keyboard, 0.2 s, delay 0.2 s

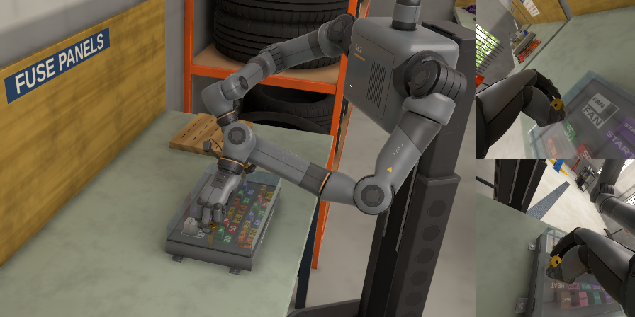R 60 773 1436, -1 100 0, 79 1 -61, 22, tips 17 27 124, 25 65 125, 6 66 125, -13 40 61. L -27 769 1119, 1 100 -1, 46 0 89, 22, tips 17 -25 123, 25 -64 125, 6 -64 124, -13 -40 65. Base. Camera 872, 2 46 89, 100 -5 0

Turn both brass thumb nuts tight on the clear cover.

R> d1 e22 x15 ring 0 1 -1 L> d1 e22 l1 x16 ring 0 0 -1
